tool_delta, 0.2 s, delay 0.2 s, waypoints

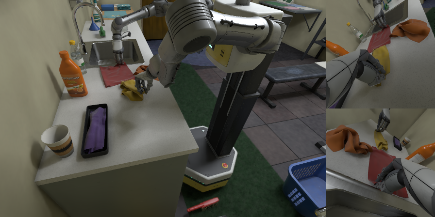R -287 560 1139, 0 100 -1, 8 -2 -100, 0, tips 18 47 133, 25 60 135, 6 58 135, -11 54 132. L -81 540 758, -1 100 1, 78 2 -63, 0, tips 18 -47 133, 25 -61 135, 6 -60 135, -12 -56 131. Base. Camera 1505, 2 66 75, 100 -3 0

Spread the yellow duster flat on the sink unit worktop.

R500499500499499501500t501512495i498491497m500497499r500501500 L499503500499501503500t501488495i498509497m500503499r500501500 B500500500
